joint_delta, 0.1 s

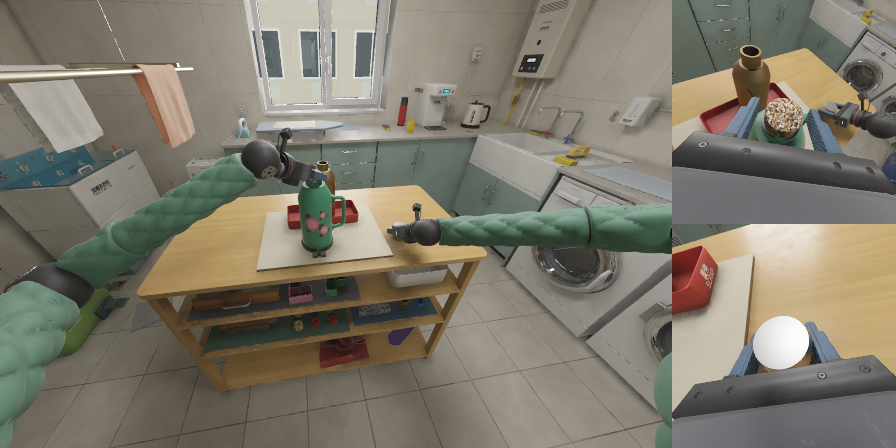R joints 94 63 -118 114 -164 42 88, 837 -362 24, 83 7 -56, 8 -100 0, 60. L joints 69 34 -59 115 50 -60 -148, 818 -38 290, 64 -60 -47, -69 -73 0, 66. Torso joints 646. Base. Head -8 35. Camera 151 -15 571, 81 -11 -58, -14 -99 0

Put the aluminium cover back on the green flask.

R500500500500500500500496 L502508503511505496503500 B500500500
